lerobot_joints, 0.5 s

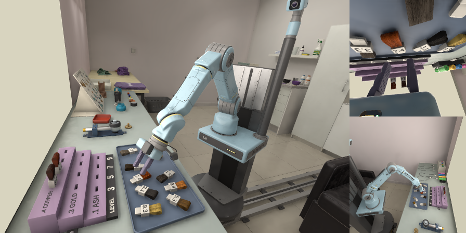R joints -14 46 -9 94 -2 8 10, 715 79 837, 56 -1 -83, 3 100 0, 37. Torso joints 450. Base. Camera 983 475 1215, -66 -66 -35, -73 68 9
{"j1.pos": -14.3, "j2.pos": 45.7, "j3.pos": -8.9, "j4.pos": 94.4, "j5.pos": -1.8, "j6.pos": 7.9, "j7.pos": 9.8, "grip.pos": 51, "t1.pos": 449.8, "forward.pos": 0.0, "left.pos": 0.0, "turn_left.pos": 0.0}

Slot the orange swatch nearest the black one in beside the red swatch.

{"j1.pos": -14.4, "j2.pos": 48.6, "j3.pos": -8.9, "j4.pos": 94.6, "j5.pos": -0.8, "j6.pos": 4.4, "j7.pos": 10.9, "grip.pos": 51, "t1.pos": 449.8, "forward.pos": 0.0, "left.pos": 0.0, "turn_left.pos": 0.0}
